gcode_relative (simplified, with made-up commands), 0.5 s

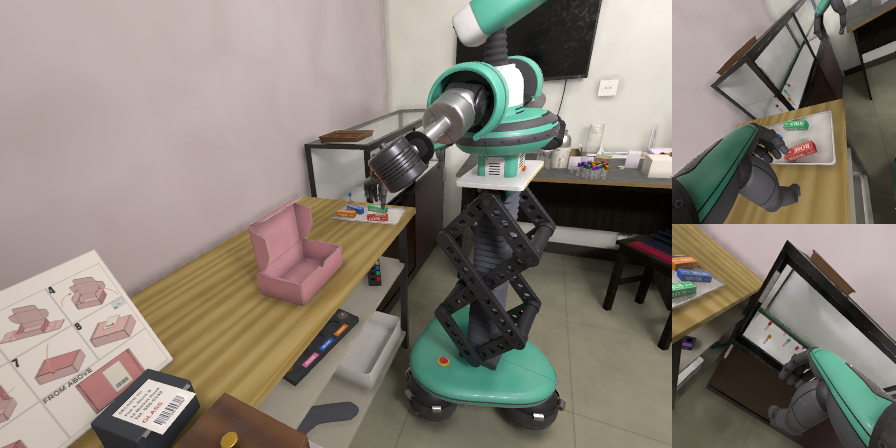R 353 -315 113, 9 2 -100, 99 13 10, 40, tips 15 19 124, 21 74 125, 4 74 125, -13 74 122, -27 77 109. L 336 144 114, 8 -10 -99, -70 70 -13, 46, tips 15 -16 124, 21 -77 125, 4 -77 125, -13 -78 122, -28 -79 109. Base. Camera -302 1110 563, 61 -68 -41, -77 -63 -10

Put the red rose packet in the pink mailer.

T1 G91 G1 X0.0 Y0.0 Z0.0 A0.0 B0.0 C0.0 S39.8
T2 G91 G1 X0.0 Y0.0 Z0.0 A0.0 B0.0 C0.0 S46.1
M100 (base) 5.0 -15.9 -0.3
